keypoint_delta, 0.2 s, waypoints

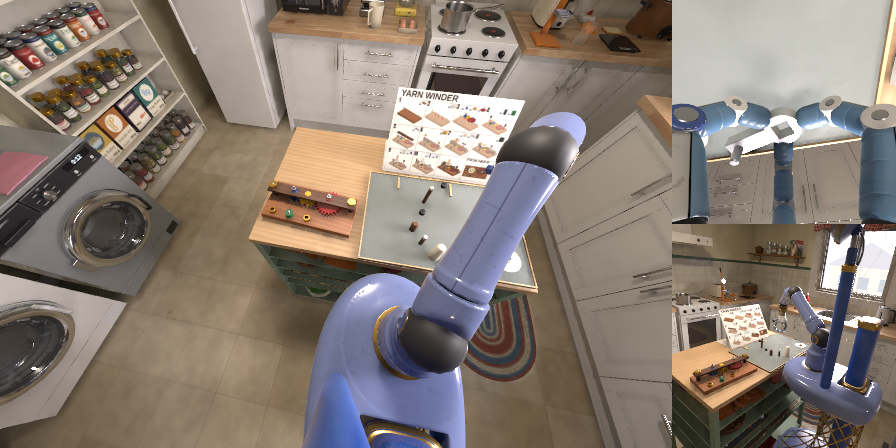R 554 626 452, 1 100 1, 79 -1 62, 24, tips 0 -21 131, 17 10 131, -17 9 132. Base. Camera 711, 0 87 50, 100 0 0

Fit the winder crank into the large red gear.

R438490503511499504483500491t500516490i478488483m522488482 B500500500
